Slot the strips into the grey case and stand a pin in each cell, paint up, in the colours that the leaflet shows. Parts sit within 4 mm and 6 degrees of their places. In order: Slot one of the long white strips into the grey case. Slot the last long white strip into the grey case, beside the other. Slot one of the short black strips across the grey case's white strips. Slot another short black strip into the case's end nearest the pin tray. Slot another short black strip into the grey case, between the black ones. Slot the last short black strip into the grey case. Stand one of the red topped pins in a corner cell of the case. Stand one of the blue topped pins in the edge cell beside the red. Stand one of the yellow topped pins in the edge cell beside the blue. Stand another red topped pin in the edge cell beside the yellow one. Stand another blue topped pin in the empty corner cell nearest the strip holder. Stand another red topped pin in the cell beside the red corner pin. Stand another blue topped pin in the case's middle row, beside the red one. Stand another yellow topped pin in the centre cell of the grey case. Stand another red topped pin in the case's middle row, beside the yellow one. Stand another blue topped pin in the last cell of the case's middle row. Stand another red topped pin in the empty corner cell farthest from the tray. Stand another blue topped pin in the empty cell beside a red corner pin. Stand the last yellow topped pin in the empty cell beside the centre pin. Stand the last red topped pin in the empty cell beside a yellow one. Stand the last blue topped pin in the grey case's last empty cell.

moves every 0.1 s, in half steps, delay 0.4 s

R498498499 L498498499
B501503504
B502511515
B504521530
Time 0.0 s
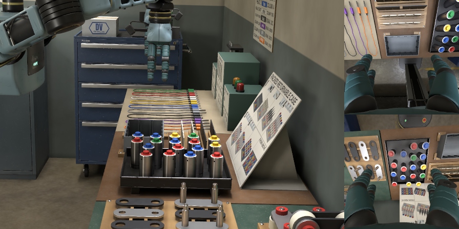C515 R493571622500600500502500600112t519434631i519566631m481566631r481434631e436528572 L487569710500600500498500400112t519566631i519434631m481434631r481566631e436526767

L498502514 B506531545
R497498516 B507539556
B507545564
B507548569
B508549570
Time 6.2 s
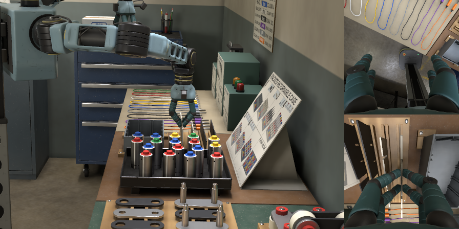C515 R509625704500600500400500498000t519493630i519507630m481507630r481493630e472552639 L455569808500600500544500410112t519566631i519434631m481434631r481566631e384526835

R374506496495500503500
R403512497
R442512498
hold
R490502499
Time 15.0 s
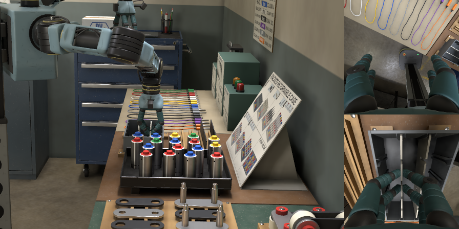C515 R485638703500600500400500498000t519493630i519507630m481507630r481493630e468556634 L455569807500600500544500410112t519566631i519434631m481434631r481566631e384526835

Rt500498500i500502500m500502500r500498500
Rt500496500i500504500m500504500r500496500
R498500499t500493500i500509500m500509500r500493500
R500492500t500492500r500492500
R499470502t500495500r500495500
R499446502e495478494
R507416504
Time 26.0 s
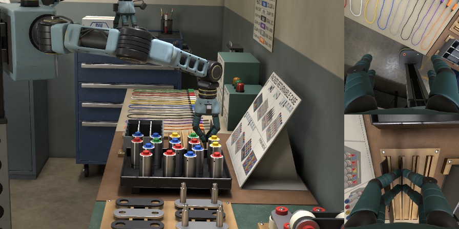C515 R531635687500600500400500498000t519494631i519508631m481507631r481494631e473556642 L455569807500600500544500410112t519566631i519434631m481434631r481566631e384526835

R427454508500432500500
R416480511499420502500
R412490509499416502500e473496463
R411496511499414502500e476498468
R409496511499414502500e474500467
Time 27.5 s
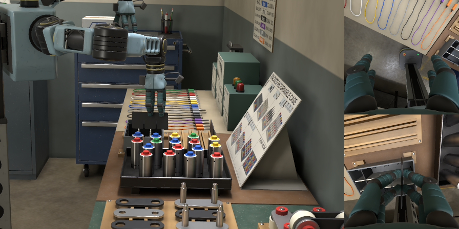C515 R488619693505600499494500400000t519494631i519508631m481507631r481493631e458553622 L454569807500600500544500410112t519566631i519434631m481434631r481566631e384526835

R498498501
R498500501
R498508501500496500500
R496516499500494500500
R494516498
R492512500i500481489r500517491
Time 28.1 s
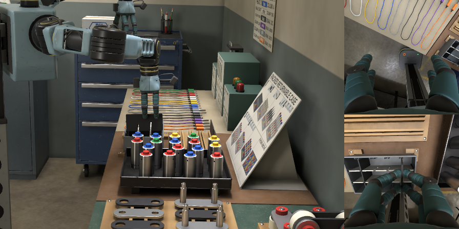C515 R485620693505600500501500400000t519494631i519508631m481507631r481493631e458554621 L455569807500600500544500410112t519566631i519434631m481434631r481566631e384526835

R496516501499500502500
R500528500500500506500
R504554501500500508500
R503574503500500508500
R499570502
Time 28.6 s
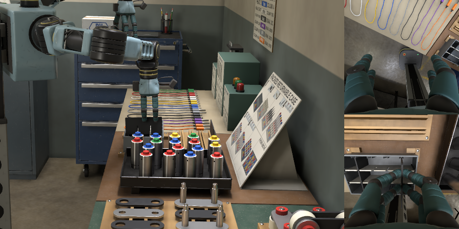C515 R485624693505600500504500400000t519494631i519508631m481507631r481493631e458554622 L455569807500600500544500410112t519566631i519434631m481434631r481566631e384526835

R498550501
R496526499
hold
hold
hold
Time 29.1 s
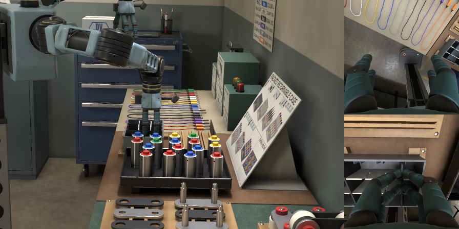C515 R485637693499600499504500400000t519494631i519508631m481507631r481493631e462557625 L455569807500600500544500410112t519566631i519434631m481434631r481566631e384526835

hold
R498502499t500506497i500490495m500490495r500509496
Rt501500500i500500501m500501500r500499500
Rt500498500i500502500m500502500r500498500
Rt500496500i500504500m500504500r500496500
R500500500t500490500i500509499m500509500r500491500
R500492500
R498468501t500494500i500505500m500505500
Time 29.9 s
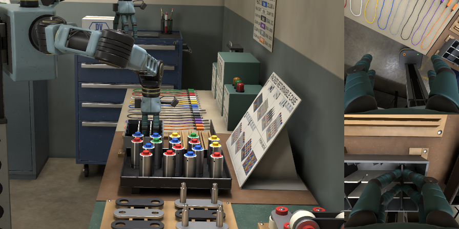C515 R485638693500600500504500400000t519493631i519509632m481509631r481492631e462557625 L454569808500600500544500410112t519566631i519434631m481434631r481566631e384526835

R499442502501502498500i500501500e494484492
R514414508500514500500e498474501
R534402518500530500500
R561428533500554500500
R583466545499572502500
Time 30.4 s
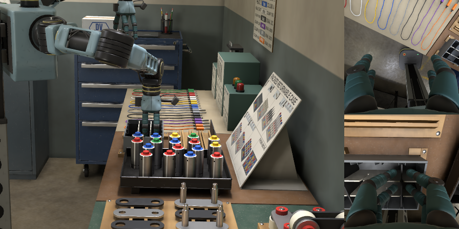C515 R486634693500600500503500400018t519483631i519517631m481517631r481483631e461556624 L455569807500600500544500410112t519566631i519434631m481434631r481566631e384526835

R595496553499582502500
R599510554500584500500
R599512554499586498500
R597514553499586498500
R597514553501586496500e539500595
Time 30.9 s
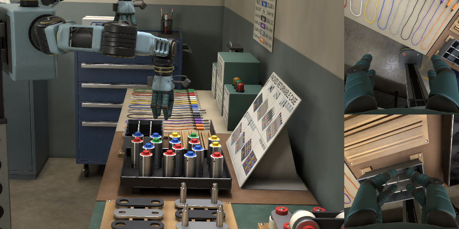C515 R499621700499600500464500407018t519483631i519517631m481517631r481483631e467551632 L455569807500600500544500410112t519566631i519434631m481434631r481566631e384526835

R599516554501586496500e535508602
R599516552501586496500e529512608
R595518551501584496500e522524617 Le502500501
R583522545499572496500
R565526536499558496500
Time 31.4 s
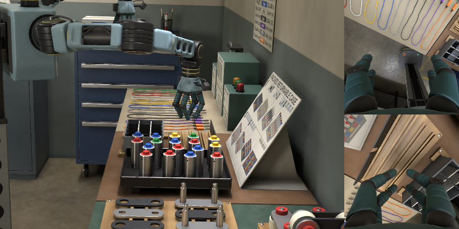C515 R522624712499600500414499448018t519483631i519517631m481517631r481483631e477552652 L455569807500600500544500410112t519566631i519434631m481434631r481566631e384526835

R537520521499536496500
hold
R502504501
R499502498501500498500
hold
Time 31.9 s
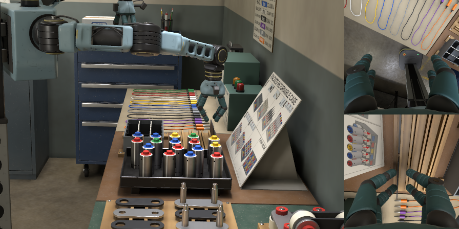C515 R539629721499600500400499496018t519483631i519517631m481517631r481483631e480557675 L455569808500600500544500410112t519566631i519434631m481434631r481566631e384526835

hold
R498516499t500504500i500496500m500495500r500505500
R496530499
R496536499t500504500i500496500m500495500r500505500
R496530499t500504500i500496500m500495500r500505500
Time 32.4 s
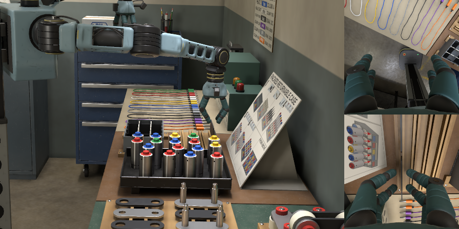C515 R540630721500600500400500498018t519483631i519517631m481517631r481483631e480558675 L455569808500600500544500410112t519566631i519434631m481434631r481566631e384526835

R497518497t500504500i500496500m500495500r500505500
Rt500504500i500496500m500495500r500505500
Rt500504500i500496500m500495500r500505500
R496500499t500504500i500496500m500499500r500501500
Rt500501500i500496500
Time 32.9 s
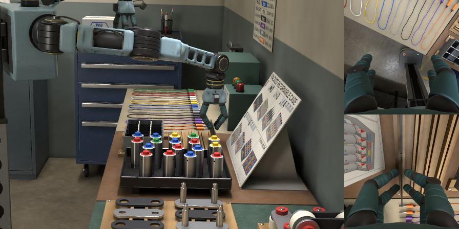C515 R540636721500600500400500498006t519489631i519511631m481510631r481490631e480561677 L455569808500600500544500410112t519566631i519434631m481434631r481566631e384526835

R498496499t500504498i500494497m500491496r500508496
R498472499t500508495i500487493m500484492r500516492
R496442499500498500500t500512494i500482490m500479489r500521489
R482410497500488500500
R464400494500474500500r500519490
R438424490500452500500
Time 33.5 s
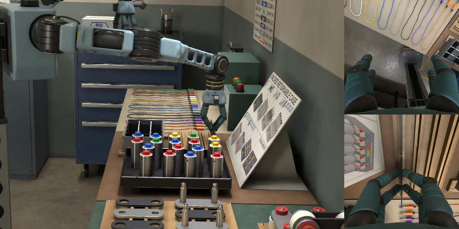C515 R539636721500600500400500498000t519492631i519508631m481507631r481492631e480561677 L455569808500600500544500410112t519566631i519434631m481434631r481566631e384526835

R416462488500432500500
R400488485499420502500
R396498484499416502500
R394502484499414502500
R394502485499414502500
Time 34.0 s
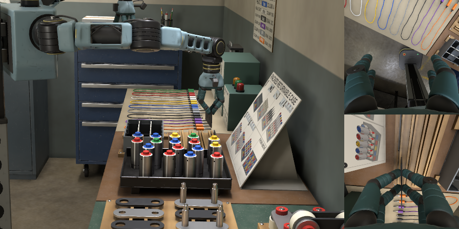C515 R533620720501600500402501479000t519493630i519507630m481506631r481493631e480551664 L454569808500600500544500410112t519566631i519434631m481434631r481566631e384526835

R392502485498414501500e484494454
R392502485498414499500e485494460
R394502485496412499500
R396502486497414497500
R408502487499426498500
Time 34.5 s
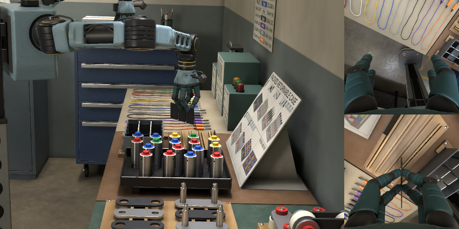C515 R511619717501600500434501425000t519493630i519507630m481506631r481493631e476549649 L455569808500600500544500410112t519566631i519434631m481434631r481566631e384526835

R426500489499442498500
R454500493500464500500
R478500498500482500500
hold
hold
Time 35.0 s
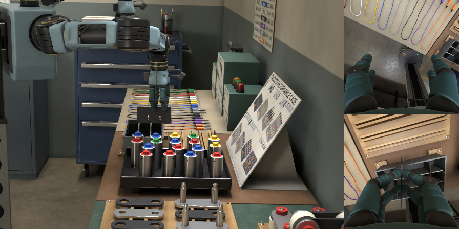C515 R489620715505600500490500401000t519493630i519507630m481506631r481493631e472549641 L454569808500600500544500410112t519566631i519434631m481434631r481566631e384526835

hold
R497508497499500502500
R495516496499498502500
R494518498
R494514500
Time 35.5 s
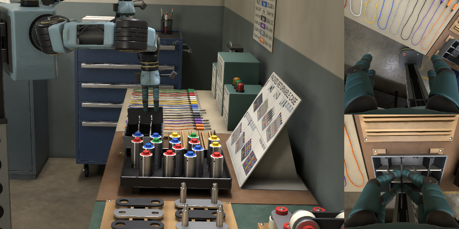C515 R485620714505600500502500400000t519493630i519507630m481506631r481493631e472549640 L455569808500600500544500410112t519566631i519434631m481434631r481566631e384526835

R496516499501500504500
R500528500500500508500
R502554499499500510500
R502576501e512522522
R501572498501500504500e509520519
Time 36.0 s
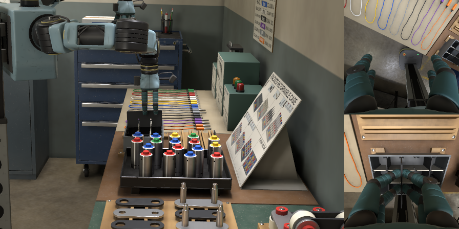C515 R484624714503600500503500400000t519493630i519507630m481506631r481493631e472551640 L455569808500600500544500410112t519566631i519434631m481434631r481566631e384526835

R498550499
R498526499
hold
hold
hold
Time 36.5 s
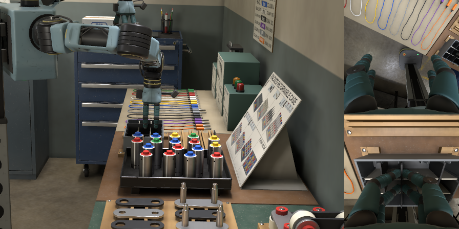C515 R485637714498600500503500400000t519493630i519507630m481506631r481493631e474555643 L455569808500600500544500410112t519566631i519434631m481434631r481566631e384526835

R498500499
Rt500508497i500487494m500485493r500515493
R498502499501500498500t500503499i500495498m500495498r500505498
R498502499499500496500t500499500i500501500m500501500r500499500
Rt500497500i500503500m500503500r500497500
Rt500495500i500505500m500505500r500495500
R498500499t500491500i500509500m500510500r500491500
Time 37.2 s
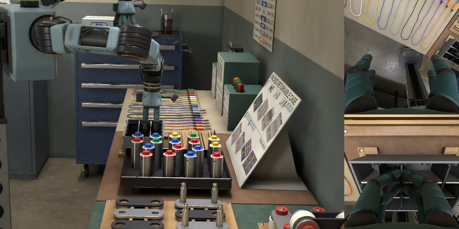C515 R485638714498600500503500400000t519493630i519507630m481507631r481493631e474555644 L455569808500600500544500410112t519566631i519434631m481434631r481566631e384526835

R498492499t500493501m500508500r500493500
R498468499i500504501
R501442498500502500500
R515420492500514500500
R532416482500528500500
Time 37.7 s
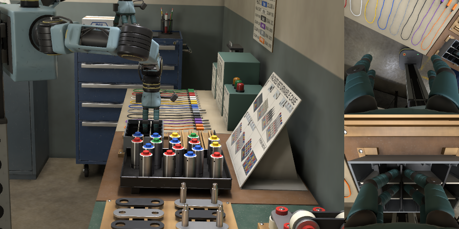C515 R485638714500600500503500400015t519484631i519516631m481516631r481484631e474555644 L455569808500600500544500410112t519566631i519434631m481434631r481566631e384526835

R561442470500550500500
R583478458500568500500
R598504452500580500500m500499500e497500495
R600512450500584500500
R602514451498586499500
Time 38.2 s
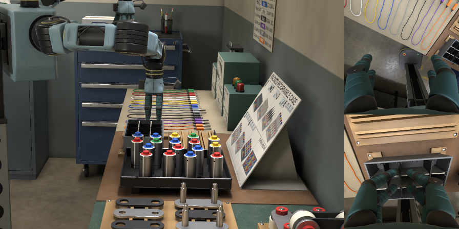C515 R490624711500600500487500401018t519483631i519517632m481518631r481483631e472551639 L454569808500600500544500410112t519566631i519434631m481434631r481566631e384526835

R600516450498586499500
R602514451499586498500
R603514449499586498500
R603514449499586498500
R598514452499582498500
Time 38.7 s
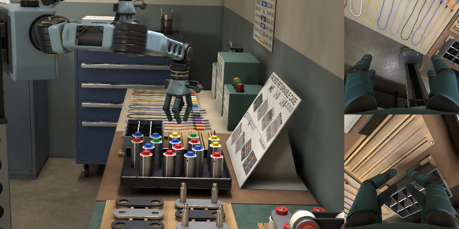C515 R512626701499600500431499428018t519483631i519517632m481517631r481483631e472552639 L455569807500600500544500410112t519566631i519434631m481434631r481566631e384526835

R585512458499572498500
R568510466499558498500
R542506479499536496500
hold
hold
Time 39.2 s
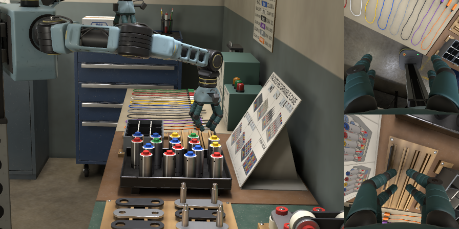C515 R535629690498600500402499482018t519483631i519517632m481517631r481483631e475555646 L455569807500600500544500410112t519566631i519434631m481434631r481566631e384526835

R498498499
hold
R498500499500500500500t500506500i500494500m500494500r500505500
R498516501
R498530501t500506500i500493500m500494500r500505500
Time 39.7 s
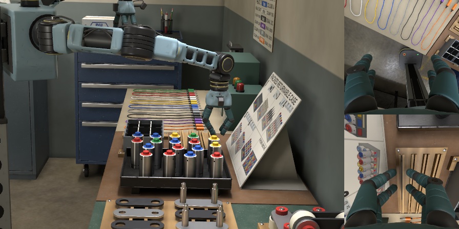C515 R540630687500600500400500498018t519483631i519517632m481517631r481483631e476556649 L454569807500600500544500410112t519566631i519434631m481434631r481566631e384526835

R498536501t500506500i500493500m500494500r500505500
R496530499t500506500i500493500m500494500r500505500
R496518499t500506500m500494500r500505500
Rt500501499i500499499m500499499r500505500
Rt500504498i500493497m500495498r500504499
Rt500509496i500485493m500487494r500510495
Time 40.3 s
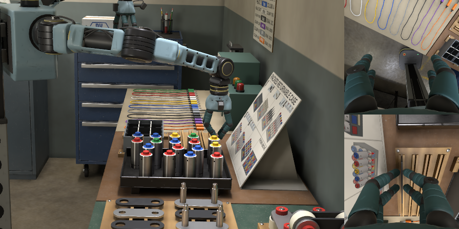C515 R540635687500600500400500498001t519491632i519508632m481509631r481489631e477558650 L455569807500600500544500410112t519566631i519434631m481434631r481566631e384526835

Rt500513494i500479489m500481490r500516491
R498498499t500514493i500478488m500480489r500518490
R498474499
R496444501e498472493 Le502498499
R482414505500488500500
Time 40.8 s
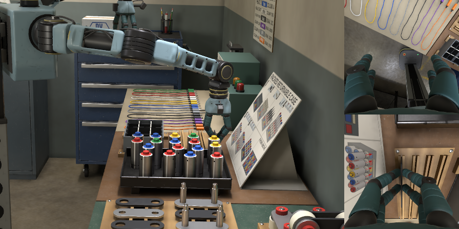C515 R540636687500600500400500498000t519493631i519507632m481507631r481492631e477559650 L454569808500600500544500410112t519566631i519434631m481434631r481566631e384526835

R462404510500474500500
R437426517500450500500
R414458525500432500500
R400484529499420502500
R393496529499416502500
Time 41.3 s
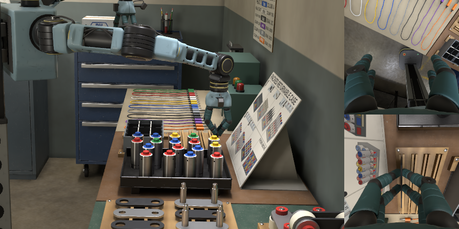C515 R539626688500600500400500494000t519493631i519507632m481506631r481493631e475553646 L455569807500600500544500410112t519566631i519434631m481434631r481566631e384526835

R393500529499414502500
R393502529499412502500
R393502531498412501500e485494479
R391502530498414499500
R391502530499414498500
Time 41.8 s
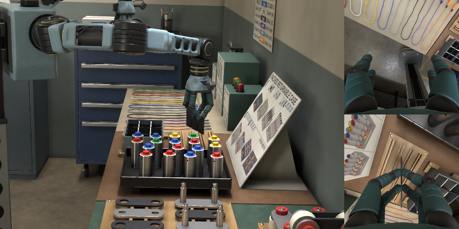C515 R520619693501600500417501444000t519493631i519507632m481506631r481493631e469551635 L455569807500600500544500410112t519566631i519434631m481434631r481566631e384526835

R393502529499416498500
R407500525499426498500
R425500520499440498500
R455500512499464498500
R477500506500482500500
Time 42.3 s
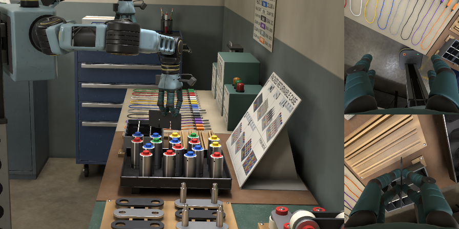C515 R497620700503600500468501405000t519493631i519507632m481506631r481493631e466551631 L455569807500600500544500410112t519566631i519434631m481434631r481566631e384526835

hold
hold
hold
R496508499
R494516500500498500500
